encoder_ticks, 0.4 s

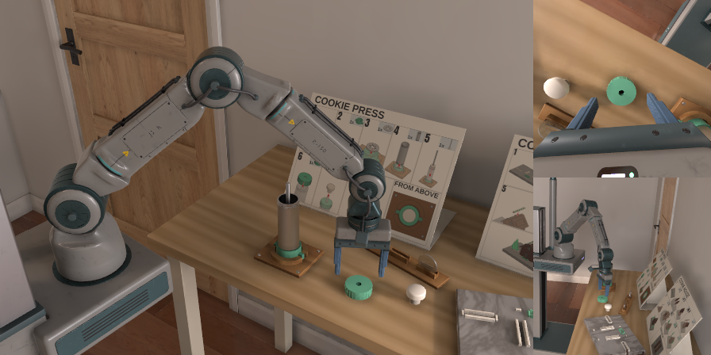R joints 42 45 -9 88 9 48 -91, 439 -430 62, -1 1 -100, -58 81 1, 82. Torso joints 556. Base. Camera -410 -952 887, 63 58 -52, 67 -74 -3
2529,2565,1940,3052,2150,2591,1015,82,556,0,0,2048

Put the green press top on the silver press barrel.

2537,2609,1950,3054,2154,2545,1010,82,556,0,0,2048
